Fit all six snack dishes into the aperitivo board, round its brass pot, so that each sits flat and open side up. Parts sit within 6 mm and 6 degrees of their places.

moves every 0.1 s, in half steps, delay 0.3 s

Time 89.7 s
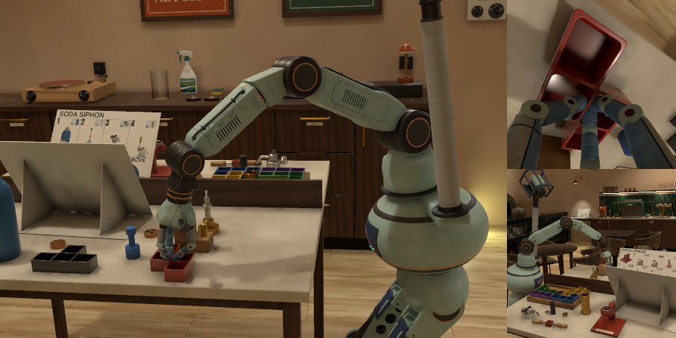C517 R448660600479598504404479516000t500486645i505500646m496500646e528557633

R501392497493498510500
R499378494491498513500
R499374492488498517500
R497374488486496522500
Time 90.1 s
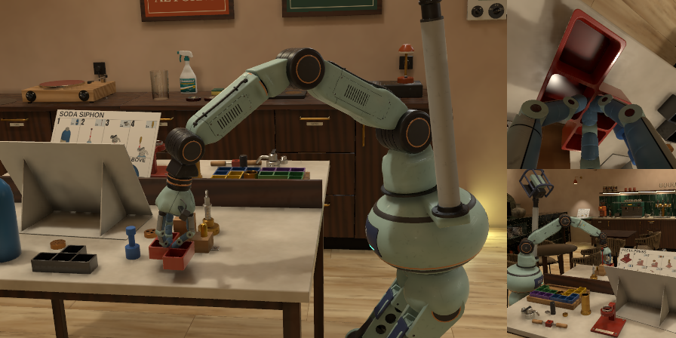C517 R448649600477597502404477516000t500486645i505500646m496500646e532550635

R494374487486496526500
R498376490486498526500
R502378499487498525500
R512384526491502519500
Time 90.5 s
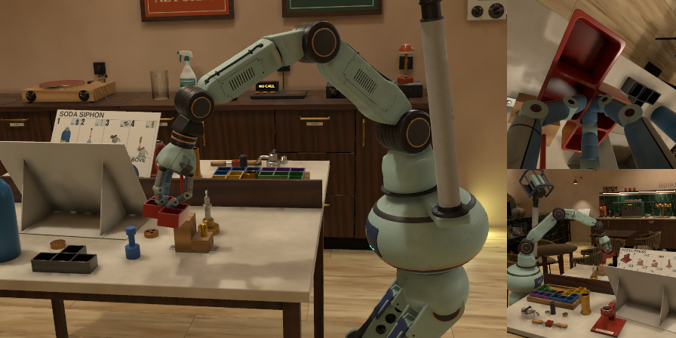C517 R447622598464593492407466516000t500486645i505500646m496500646e542535640

R522396554494508511500
R533416577498512501500
R541436596503516492500
R543458605506518484500
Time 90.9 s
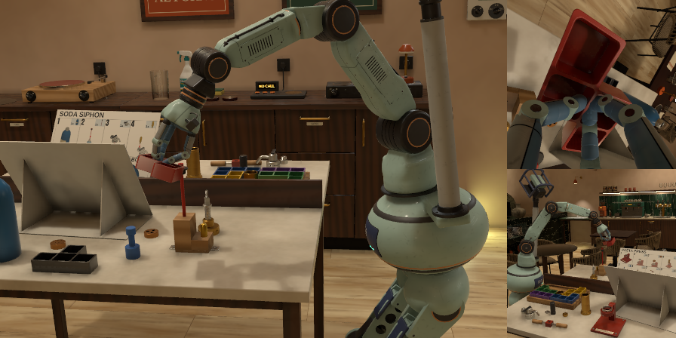C517 R447595598448584484415451520000t500486645i505500646m496500646e555523647

R546468611509518481500
R547480613512518477500
R547488613511520475500
R546492615513522475500
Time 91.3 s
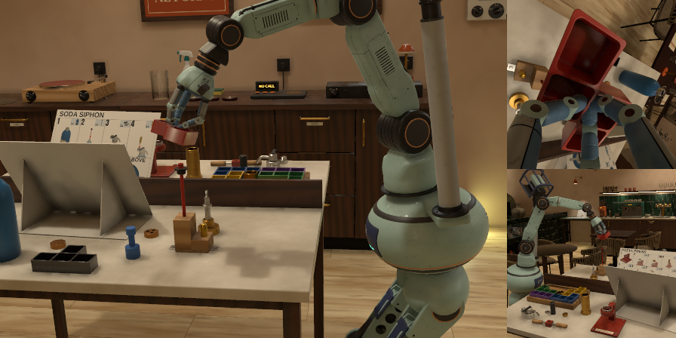C517 R456580618450586490416454529000t500486645i505500646m496500646e567515656

R546494615513520475500
R547496617509520476500
R547500617508520479500
R547502617507518481500
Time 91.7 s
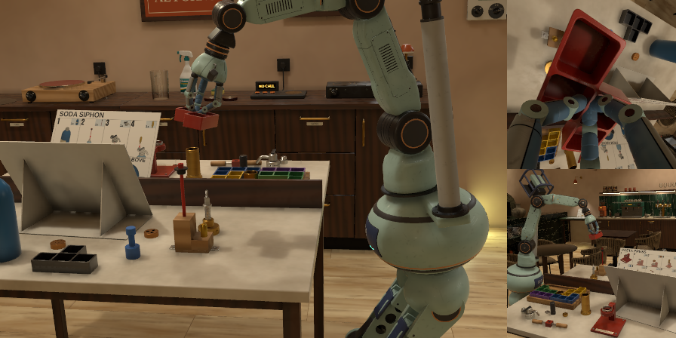C517 R466577643464593503414466538000t500486645i505500646m496500646e573512662

R547506617507516486500
R547510617508516494500
R544518616510514502500
R540536612512516512500
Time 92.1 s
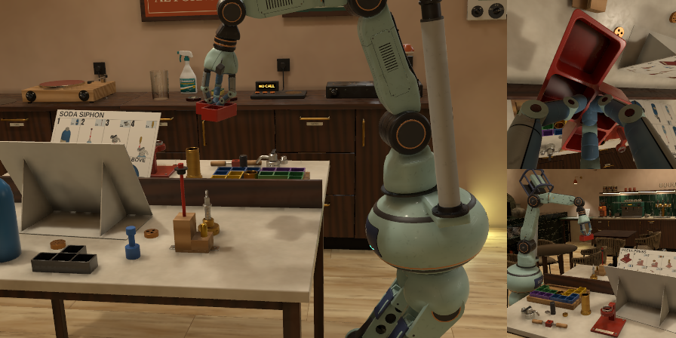C517 R477577669479597512416476548000t500486645i505500646m496500646e576511666

R536554609514522522500
R529564603511536519500
R523570599501550513500
R515580596494560505500
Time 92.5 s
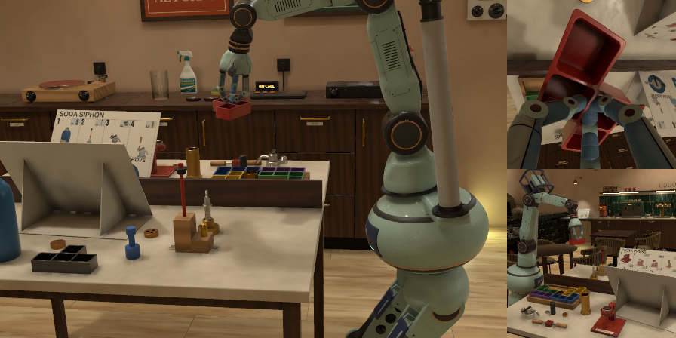C517 R486582694479596520422471556000t500486645i505500646m496500646e584509668

R512584595487566501500
R513586591485570500500
R510590585485570500500
R508600575486562498500
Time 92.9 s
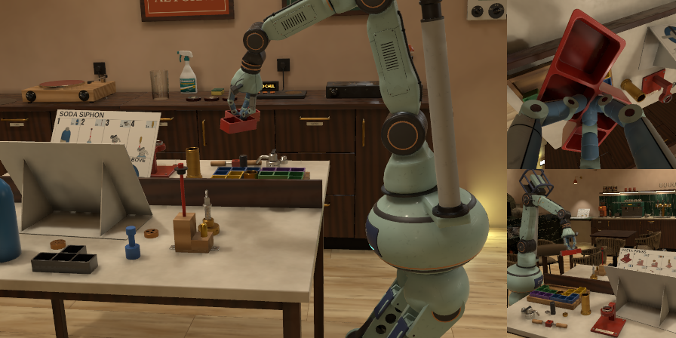C517 R491597716478593529449463578000t500486645i505500646m496500646e582509670

R508608567488556497500
R506610548489540496500
R504604529493524494500
R501592513496512495500
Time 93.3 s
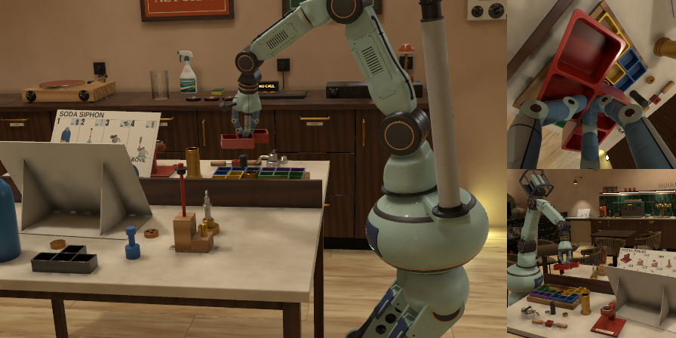C517 R494617734492596526494474596000t500486645i505500646m496500646e566516680

R500570504498504496500
R502536499
R502510499
R502498499500500500500
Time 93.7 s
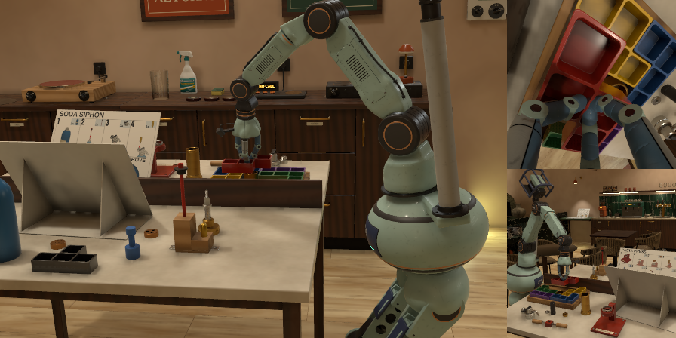C517 R495639741501598520514480597000t500486645i505500646m496500646e552526690

R500498500
hold
hold
hold
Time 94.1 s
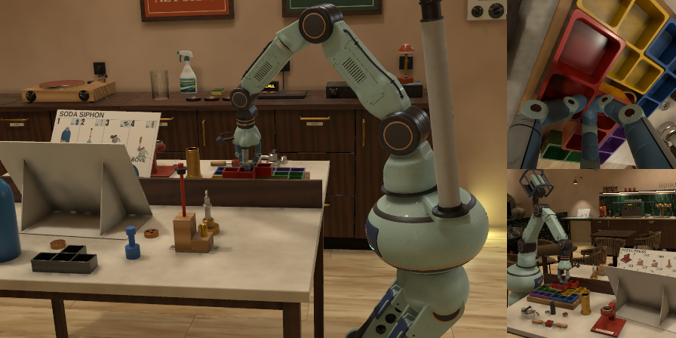C517 R495644741502598520514480597000t500486645i505500646m496500646e550528692

R499500498498502501500
R496504495496502502500
R496506495496502502500
R498508496
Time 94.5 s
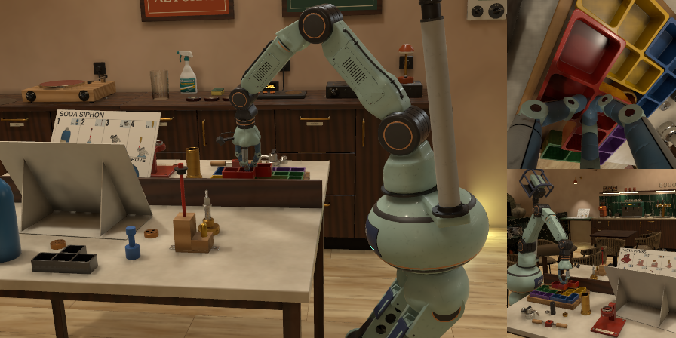C517 R495644741502598520514480597000t500486645i505500646m496500646e550528692

R500510500
R500510500
R502510499
R502510499
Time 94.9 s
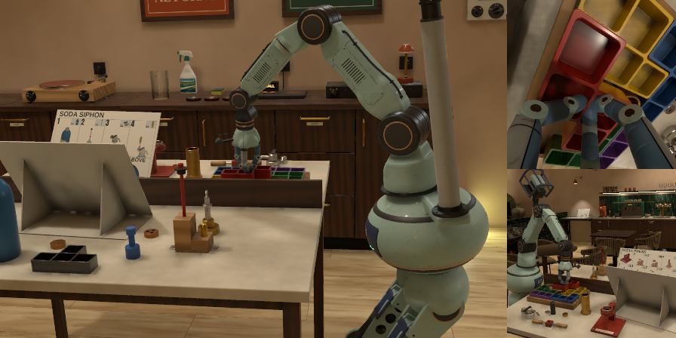C517 R494646740502598518515482597000t500486645i505500646m496500646e549529692

R500510500
R500508500
R500508500
R500510500
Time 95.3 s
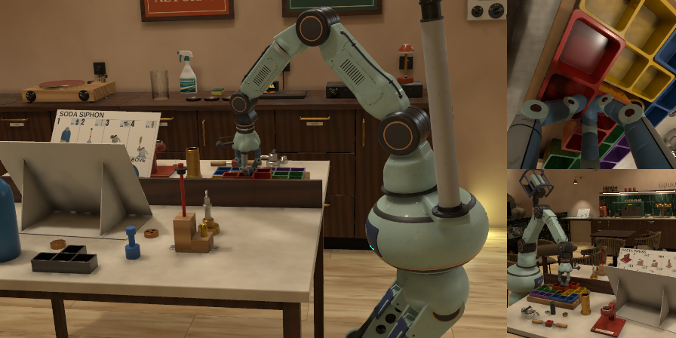C517 R494649740502598518515482597000t500486645i505500646m496500646e548530693

R500510500
R499510498
R499510498
R500510500
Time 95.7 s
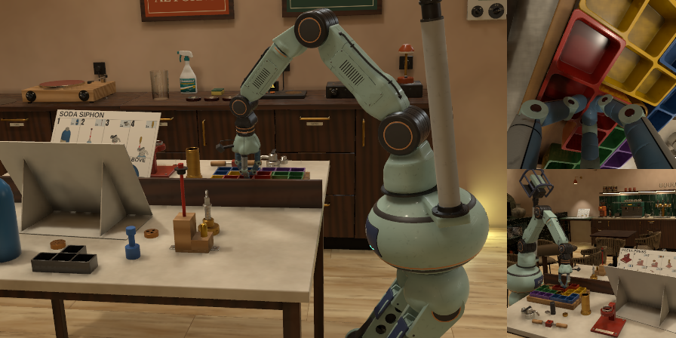C517 R494651740502598518515482597000t500486645i505500646m496500646e547531694

R500508500
R499504503
R499502503
R499502503
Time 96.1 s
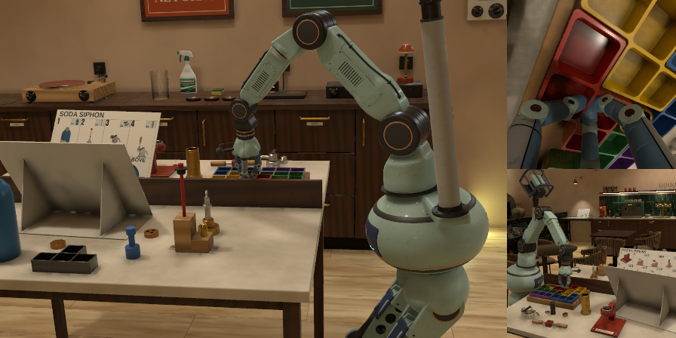C517 R494654740502598518515482597000t500486645i505500646m496500646e546532694

R500504500
hold
hold
R500502500t500499498i489497493m512496492
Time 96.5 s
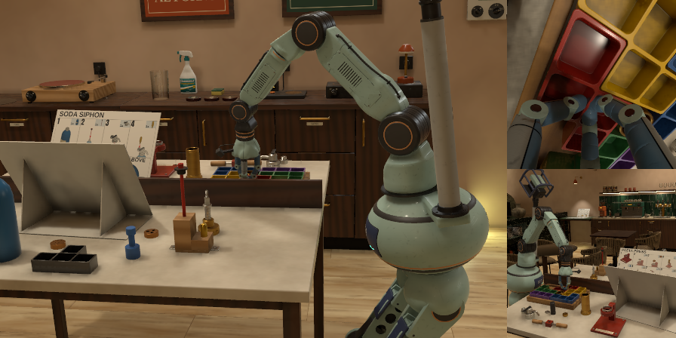C517 R494654741502598518515482597000t500486645i505500646m496500646e545533695

Rt500491498i500503499m499503499
Rt500492497
Rt500492497
Rt500493501
Rt500496504
hold
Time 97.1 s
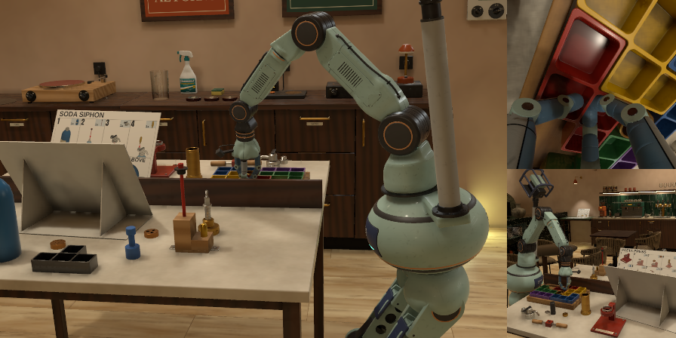C517 R494655741502598518515482597006t500479643i507502646m494502646e545533695

Rt500500503
hold
hold
hold
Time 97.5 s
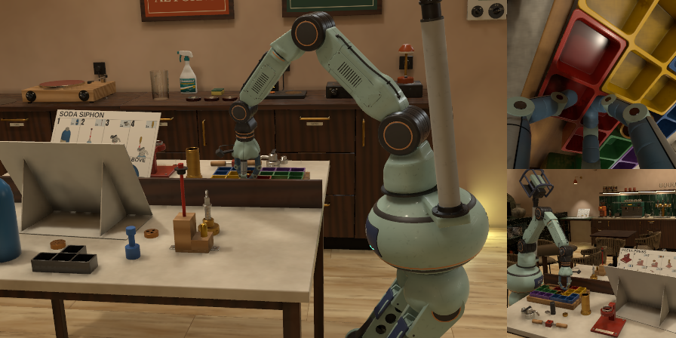C517 R494655741502598518515482597011t500473645i507503646m494503646e545533695

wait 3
R500502500
hold
hold
R500470500501502502500m502501499
R499436498501504508500m503502498
R501406497503504512500m502501499
R503390497504506514500
R508386488507508515500m501499500
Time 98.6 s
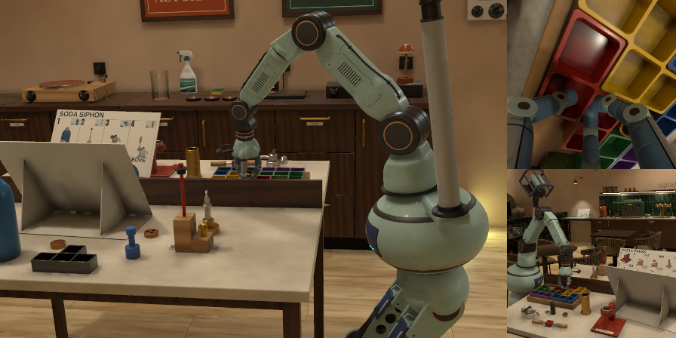C517 R494653741501598518516482597011t500473646i507503646m493503646e546532694

R512384479508510518500
R517386466510514522500
R522390457510516526500
R524396447508518532500
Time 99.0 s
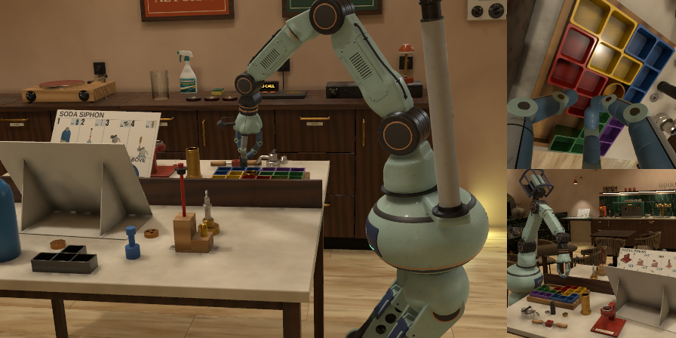C517 R494630739492597522522480595012t500473646i507503646m493504646e559520686

R525404438504516533500
R512424420498508529500
R495448406496496524500
R487458398494492520500
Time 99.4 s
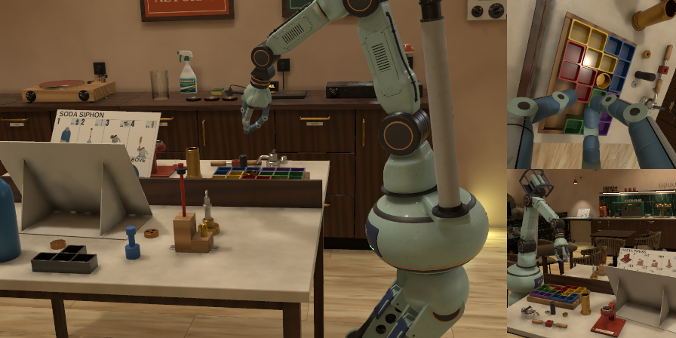C517 R499606731475592531538480590012t500473646i507503646m493503646e581510672

R495458401490494522500
R526442427487508534500
R556422455484524547500
R567420469478530549500
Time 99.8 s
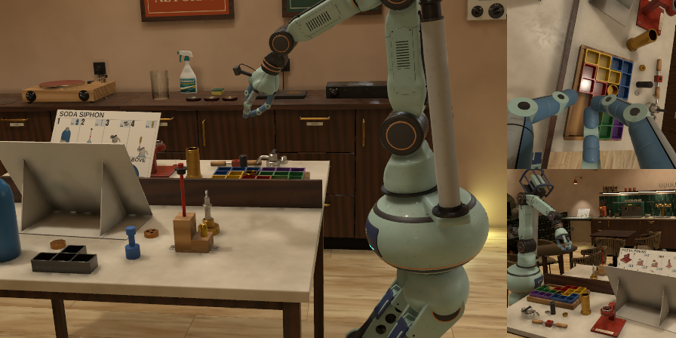C517 R499592711457585530542489590012t500473646i507503646m493503646e600507663

R559432475477528546500
R541446475478520539500
R530460473482512528500
R514478483490504516500
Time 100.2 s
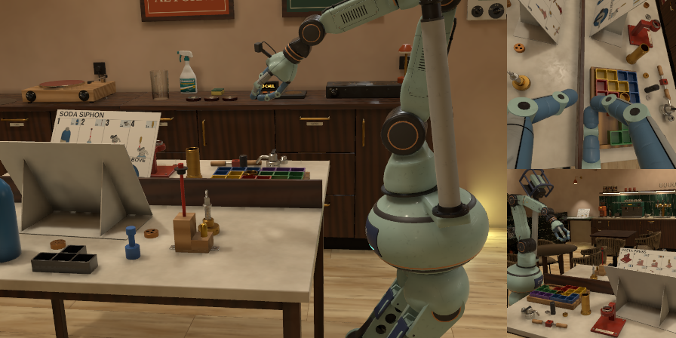C517 R508577699436572528553515583012t500473646i507503646m493503646e627510655

R504492494
hold
hold
hold
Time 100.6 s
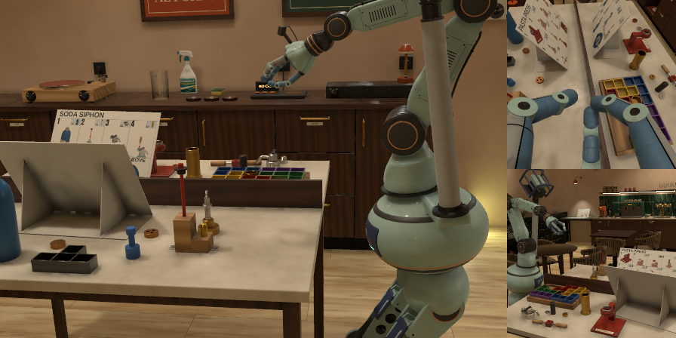C517 R514567694424560527556537574012t500473646i507503646m493503646e643516650

hold
B495503503
B487509509
B477515516
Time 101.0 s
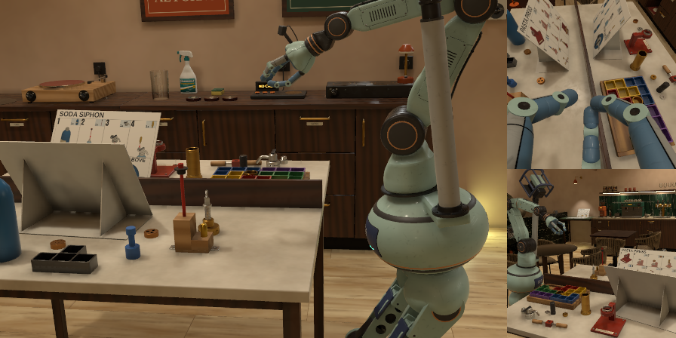C517 R514567694424560527556537574012t500473646i507503646m493503646e643516650

B468520521
B461525526
B455529530
B451531534
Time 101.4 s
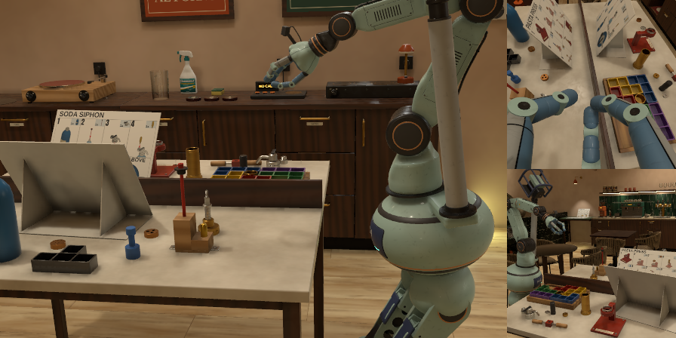C517 R518568689424560525554537576012t500473646i507503646m493503646e648516648

B449532535
B448532536
B449532535
B451531533
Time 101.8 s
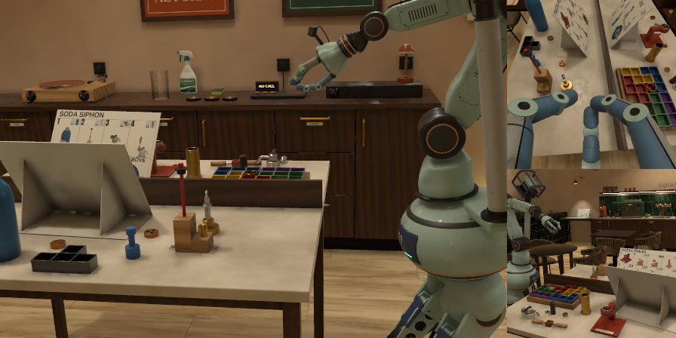C517 R536567669422560518547537580012t500473646i507503646m493503646e669516640

B456528529
B463523525
B471519521
B479514515
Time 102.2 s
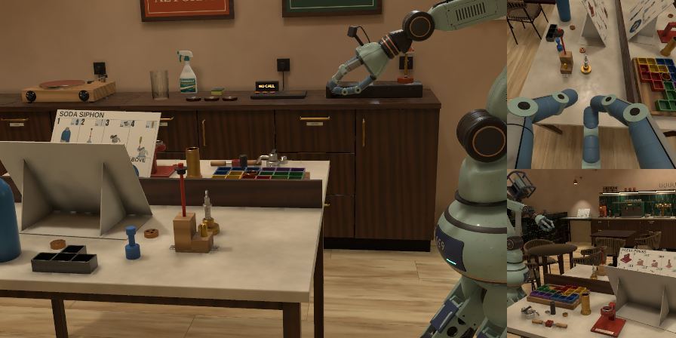C517 R559567649420560510538537585012t500473646i507503646m493503646e694516634

B488508508
hold
B503503503
B507506506
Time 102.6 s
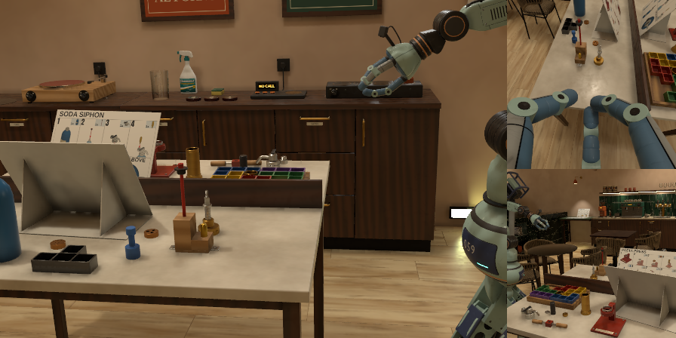C517 R575567638420560504532537587012t500473646i507503646m493503646e710516632

B510511509
B512516512
B515520516
B518523519
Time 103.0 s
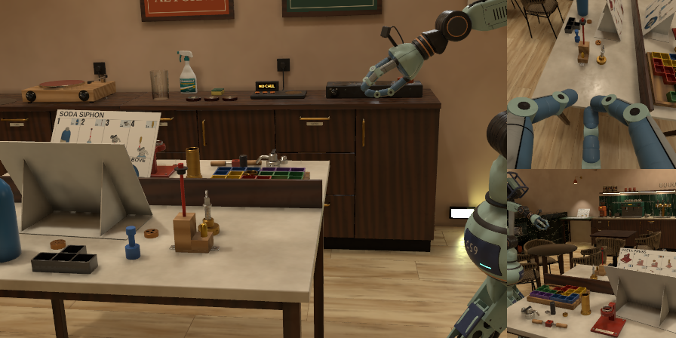C517 R574567635420560503531537587012t500473646i507503646m493503646e710516631

B521527521
B524530524
B526532526
B528534528
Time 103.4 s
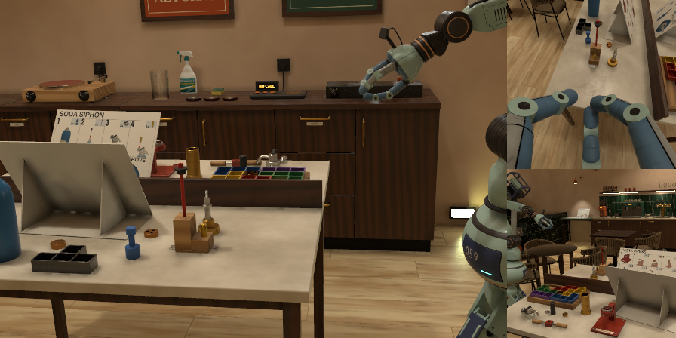C517 R571567621420560499527537589012t500473646i507503646m493503646e706516623

B529536529
B530538530
B530538530
B530538530
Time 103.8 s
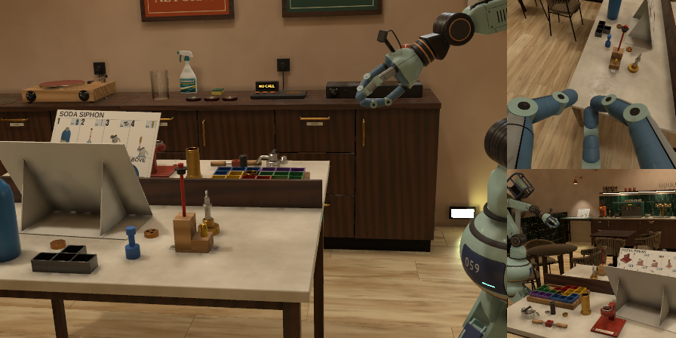C517 R565567597420560493520537591012t500473646i507503646m493503646e700516610

B530538530
B531538531
B530537530
B528535528
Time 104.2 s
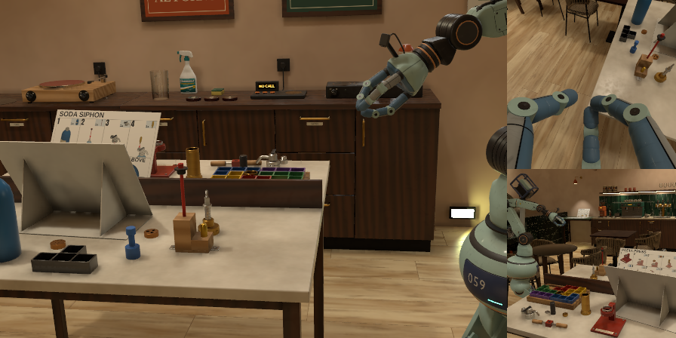C517 R561567568421560486512537592012t500473646i507503646m493503646e695516593

R501500502 B526533527
B525531525
B523529523
B521525520
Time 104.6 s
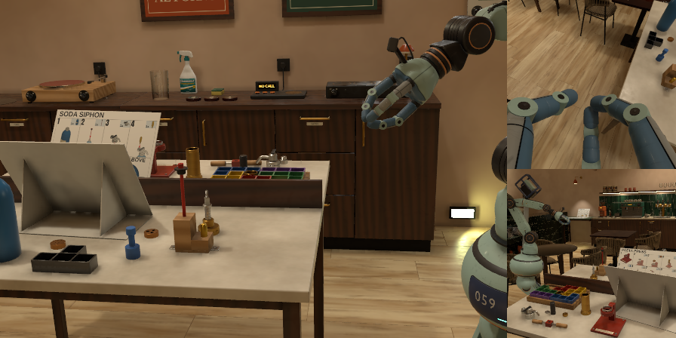C517 R560567540423560479503537593012t500473646i507503646m493503646e691516577

B518521517
B514518514
B511514512
B508510508
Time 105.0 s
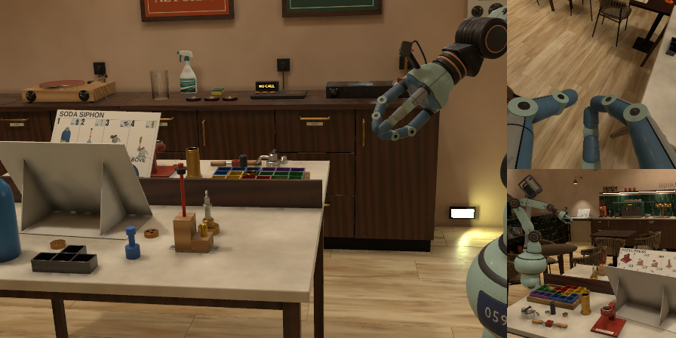C517 R561568517424560473497537593012t500473646i507503646m493503646e689516564

B505506505
B503502501
B505501496
B510502488
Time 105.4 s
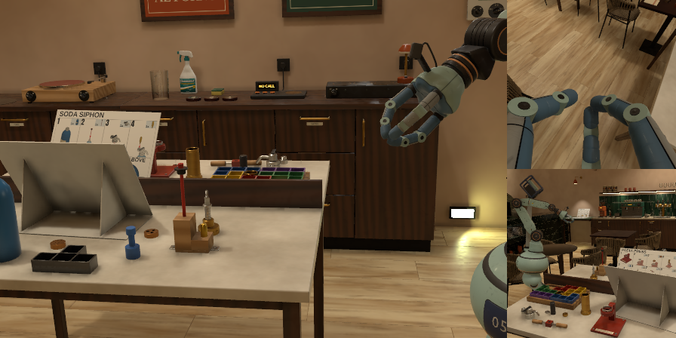C517 R563567506425560471493537593012t500473646i507503646m493503646e688516557

B517504481
B525505474
B532506467
B537507461
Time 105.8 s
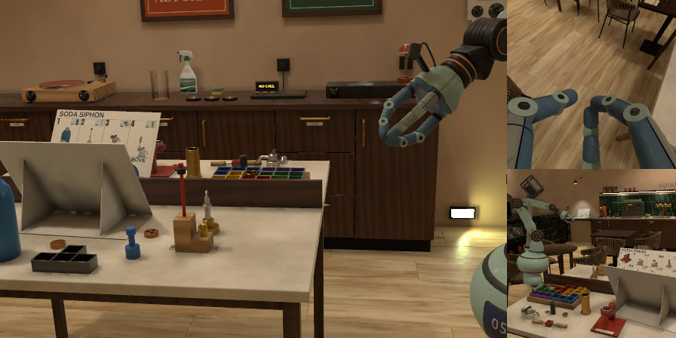C517 R561567506425560471494537593012t500473646i507503646m493503646e687516554

B543509455
B548509449
B552510444
B556510439
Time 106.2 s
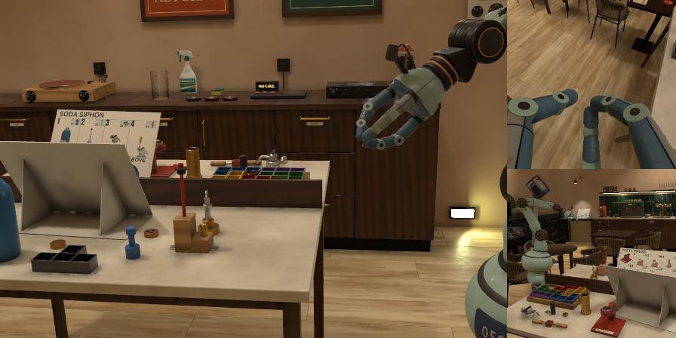C517 R550567503423560479503537593012t500473646i507503646m493503646e680516540

B560510436
B564511432
B567511428
B570511426
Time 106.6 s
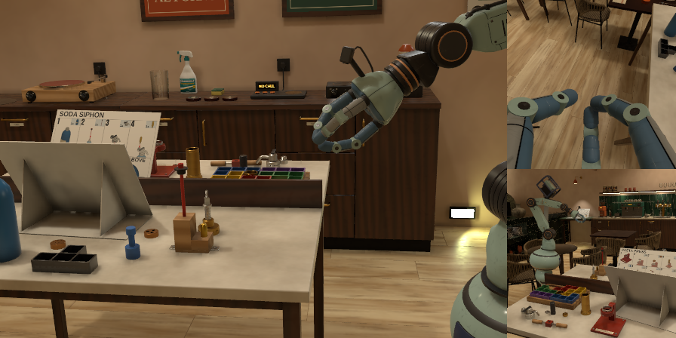C517 R530567502420560492519537591012t500473646i507503646m493503646e665516516

B570511426
B571511424
B571511423
B571512424
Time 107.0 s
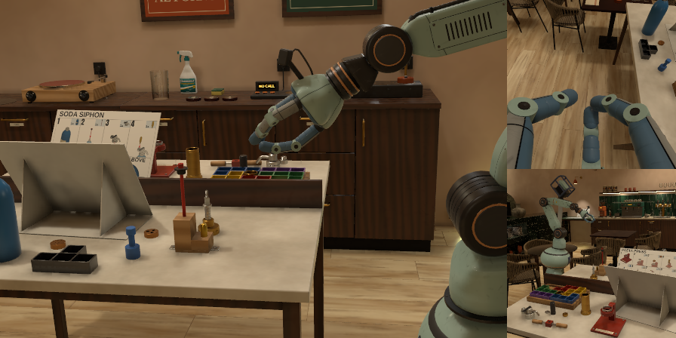C517 R504567505420560509538537585012t500473646i507503646m493503646e639516490

B568512427
B566511430
B563510433
R502500505500502500500 B562510434
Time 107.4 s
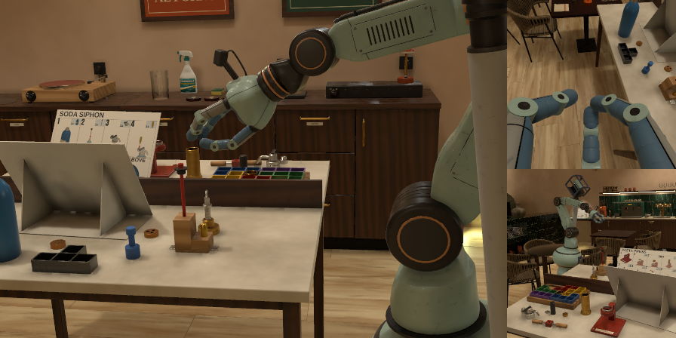C517 R479567515425560527556537574012t500473646i507503646m493503646e607516469

R499500503 B558510437
B553510443
B548509449
B542508455
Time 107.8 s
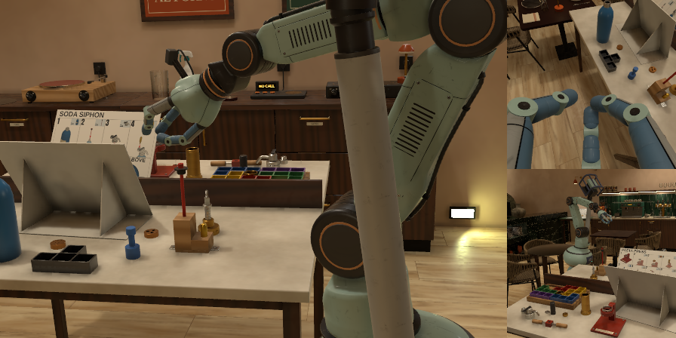C517 R458567529432560543571537560012t500473646i507503646m493503646e573516458

B537507460
B532507466
B526506472
B518504480
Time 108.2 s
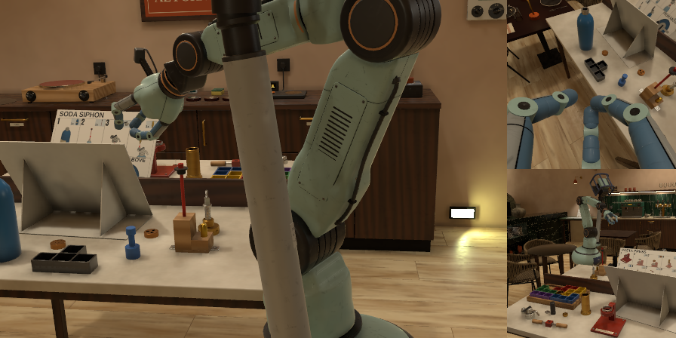C517 R444567542440560553580537547012t500473646i507503646m493503646e547516454

B512502487
B505501494
hold
hold
